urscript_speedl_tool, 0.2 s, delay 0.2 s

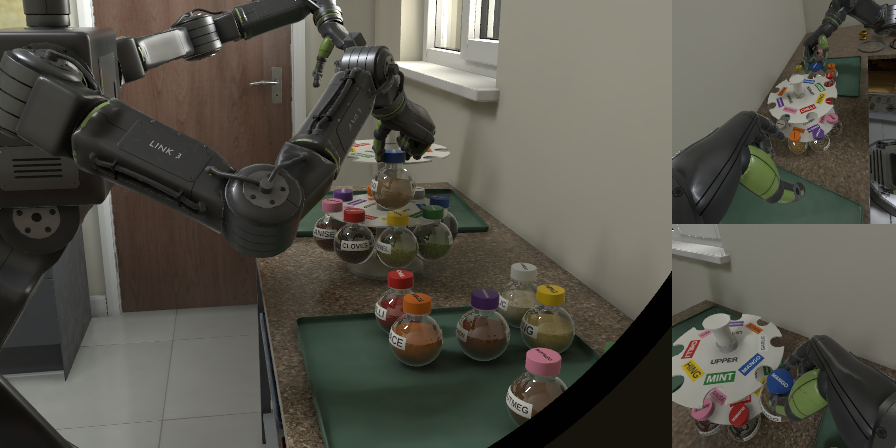R 101 232 1172, -20 82 53, 94 0 35, 21, tips 15 21 124, 15 69 126, 7 45 63, -10 43 56, -22 42 51. L -8 149 1540, -22 94 -26, -76 0 66, 48, tips 15 -4 124, 15 -89 126, 7 -43 74, -10 -40 66, -22 -39 59. Base. Camera 489, 0 29 96, 100 0 0

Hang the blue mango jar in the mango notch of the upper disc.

speedl(in_tool([0.043, 0.060, 0.025, 0.00, 0.00, 0.00]), a=5) # right
rq_move(239) # right
set_thumb([0.000, 0.000, 0.000]) # right
set_index([0.000, 0.000, 0.000]) # right
set_middle([0.000, 0.000, 0.000]) # right
set_ring([0.000, 0.000, 0.000]) # right
set_little([0.000, 0.000, 0.000]) # right
speedl(in_tool([-0.001, 0.001, 0.000, 0.00, 0.00, 0.00]), a=5) # left
rq_move(129) # left
set_thumb([0.000, 0.000, 0.000]) # left
set_index([0.000, 0.000, 0.000]) # left
set_middle([0.000, 0.000, 0.000]) # left
set_ring([0.000, 0.000, 0.000]) # left
set_little([0.000, 0.000, 0.000]) # left
set_base([0.000, 0.000, 0.00])
